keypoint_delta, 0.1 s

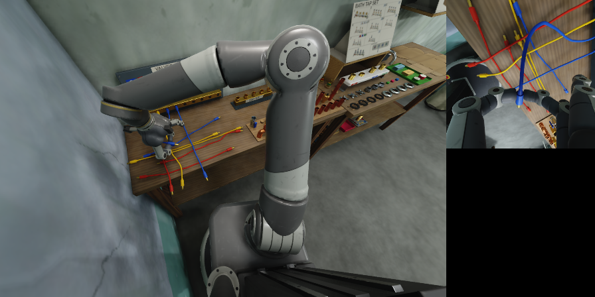R -218 533 383, 12 96 24, 9 -25 96, 8, tips 0 -18 157, 30 108 171, 0 13 159, -30 96 176. Base. Camera 691, 0 83 56, 100 0 0

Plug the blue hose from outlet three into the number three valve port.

R488501512496496520484499504t500511495i500500500m500481489r500498501 B500500500
